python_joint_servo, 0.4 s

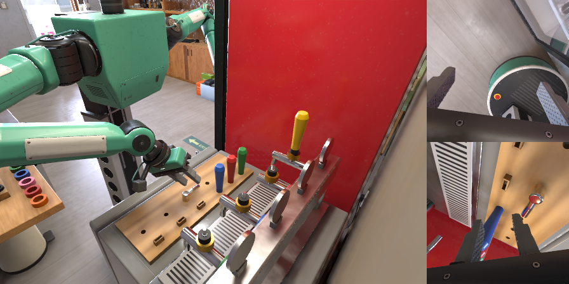R joints 86 72 -107 130 -113 41 -39, 484 -236 974, 37 43 -82, -88 -12 -46, 38. L joints 40 100 -91 130 -122 46 -109, 245 481 832, 1 -1 -100, 48 -88 1, 110. Torso joints 701. Base. Camera 780 -648 1431, -39 74 -55, 88 47 -1
right.servo_j([1.506, 1.261, -1.870, 2.269, -1.977, 0.716, -0.677])
right.gripper.move(0.038)
left.servo_j([0.691, 1.753, -1.596, 2.268, -2.136, 0.808, -1.898])
left.gripper.move(0.110)
torso.move(0.701)
base.move(0.000, 0.000, 0.000)

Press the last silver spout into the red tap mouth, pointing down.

right.servo_j([1.459, 1.269, -1.902, 2.230, -1.794, 0.601, -0.615])
left.servo_j([0.689, 1.748, -1.599, 2.264, -2.140, 0.806, -1.894])
torso.move(0.703)
